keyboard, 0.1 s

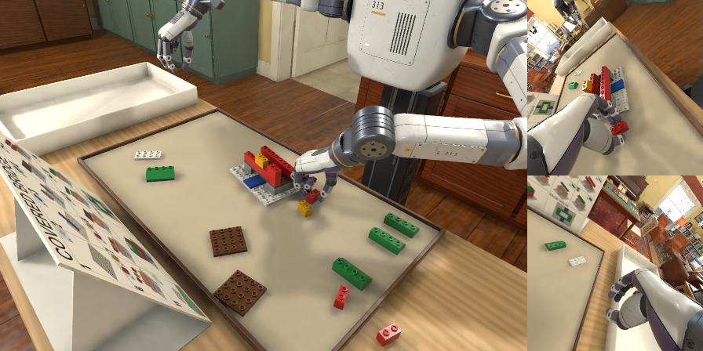R -223 338 968, 0 100 0, -86 0 -52, 17, tips 15 30 124, 24 63 125, 7 63 125, -10 40 66, -21 39 60. L 124 489 614, 0 100 0, 77 0 -64, 23, tips 15 -28 125, 23 -65 125, 7 -67 125, -10 -40 66, -21 -39 59. Base. Camera 519, 2 59 81, 100 -3 0

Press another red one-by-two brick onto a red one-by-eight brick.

L> x8 thumb 0 -2 0 index 0 2 0 middle 0 3 0
